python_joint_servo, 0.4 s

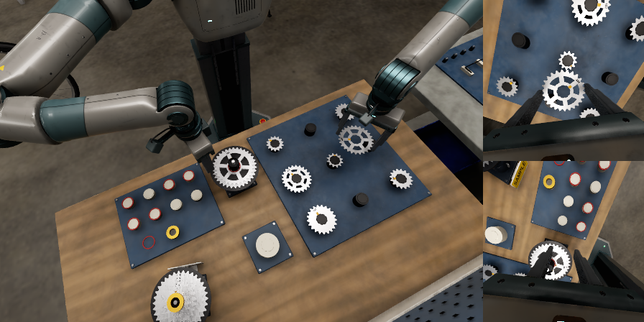R joints 87 50 -95 131 -97 85 157, 460 -214 166, 1 1 -100, -97 -26 -1, 53. L joints 97 49 -119 117 -98 67 15, 526 272 95, 1 1 -100, -81 -59 -2, 107. Torso joints 815. Base. Camera 797 -178 799, -42 9 -90, 33 94 -6
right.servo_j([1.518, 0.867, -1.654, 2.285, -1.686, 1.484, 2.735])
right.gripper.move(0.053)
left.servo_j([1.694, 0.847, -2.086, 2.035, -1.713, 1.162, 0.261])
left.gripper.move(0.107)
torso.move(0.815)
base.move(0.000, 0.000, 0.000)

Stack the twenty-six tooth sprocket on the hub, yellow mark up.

right.servo_j([1.445, 1.098, -1.711, 2.301, -1.785, 1.416, 2.534])
left.servo_j([1.719, 0.609, -2.028, 2.099, -1.702, 1.202, 0.265])
left.gripper.move(0.096)
